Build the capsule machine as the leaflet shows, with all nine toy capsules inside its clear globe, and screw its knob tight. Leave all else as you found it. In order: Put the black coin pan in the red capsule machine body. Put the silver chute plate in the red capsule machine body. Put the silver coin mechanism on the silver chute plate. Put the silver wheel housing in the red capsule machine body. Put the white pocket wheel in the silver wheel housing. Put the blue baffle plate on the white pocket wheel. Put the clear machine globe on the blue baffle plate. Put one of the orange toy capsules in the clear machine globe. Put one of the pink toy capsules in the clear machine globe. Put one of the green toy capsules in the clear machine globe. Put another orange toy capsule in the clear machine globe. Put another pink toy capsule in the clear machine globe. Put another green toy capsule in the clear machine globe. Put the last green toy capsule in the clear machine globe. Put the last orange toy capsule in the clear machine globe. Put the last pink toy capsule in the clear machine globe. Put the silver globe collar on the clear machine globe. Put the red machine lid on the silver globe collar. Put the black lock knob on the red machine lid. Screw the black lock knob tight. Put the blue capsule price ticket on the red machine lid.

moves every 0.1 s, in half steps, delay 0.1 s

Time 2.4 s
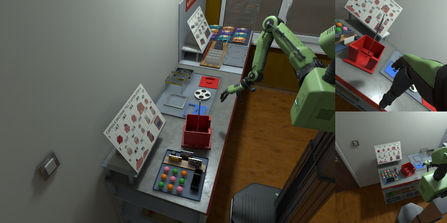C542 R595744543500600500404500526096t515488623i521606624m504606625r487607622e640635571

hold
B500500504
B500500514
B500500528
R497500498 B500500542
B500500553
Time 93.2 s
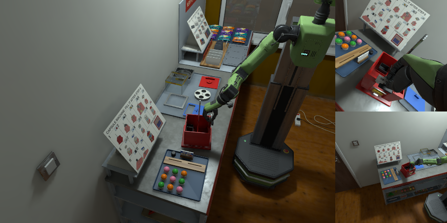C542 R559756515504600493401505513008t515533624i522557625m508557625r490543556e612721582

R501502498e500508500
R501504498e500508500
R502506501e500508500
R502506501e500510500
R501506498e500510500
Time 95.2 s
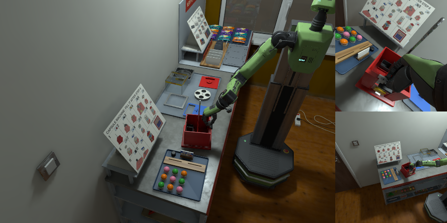C542 R558765515503600493401504513008t515534624i524558625m506558625r490543556e612731582

R504510497e502510501
R504508497e500510500
R504508497e500510500
R504508497
R504506497
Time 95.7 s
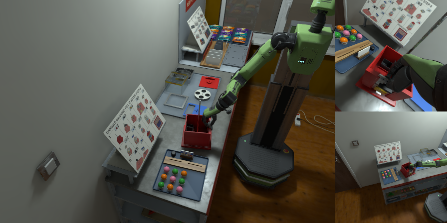C542 R558767515503600493401504514008t515534624i524558625m506558626r490543556e612734582

R504506497e500506500
R504506497e500508500
R504506497e500508500
hold
R504502497
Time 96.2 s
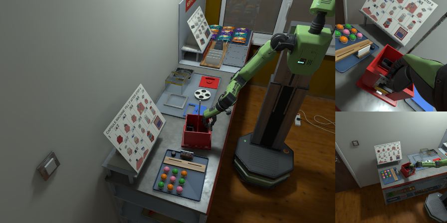C542 R558769515503600493401504514008t515535624i524558625m506558626r490543556e612735582

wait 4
R501498498
hold
hold
hold
R501500498t502516494i499492497m499490495
Rt500503499i500499499m500498499
Rt500499500i500501500m500501500
Rt500498500i500502500m500502500
Rt501497500i500503500m500503500
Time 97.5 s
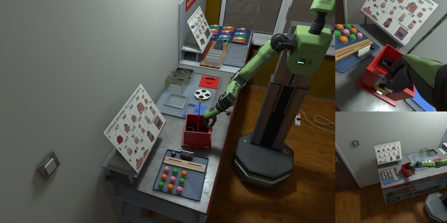C542 R558769515503600493401504513012t514533624i524560625m506560626r490543556e612735582

Rt501494500i500506500m500506500r500499502
Ri499507500m500507499r500499505
Rr500499505
Ri500502500r500499506
Rr500499505
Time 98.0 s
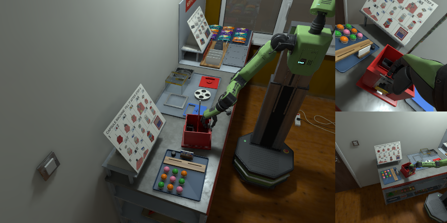C542 R558769514503600493401504513026t515527624i523567625m506567625r490541561e612735581

R502494501r500499504
R503480499502500501500
R509466496
R525460491498500499500
R542464491496500500500
